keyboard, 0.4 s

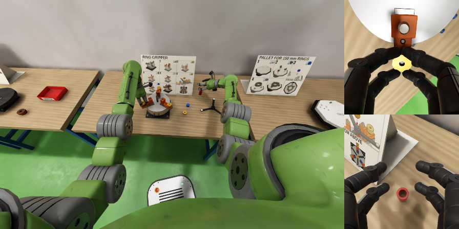R 238 632 713, -47 62 63, 80 0 60, 40, tips 18 -28 147, 18 28 147, -18 28 146, -18 -28 147. L -199 598 500, 0 100 1, 47 1 -88, 0, tips 19 8 145, 18 -9 146, -18 -9 146, -18 9 146. Base. Camera 736, 0 83 56, 100 0 0

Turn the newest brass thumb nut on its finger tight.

L> a1 f1 e47 z3 thumb 0 2 1 index 0 -3 0 middle 0 -3 1 ring 0 4 0
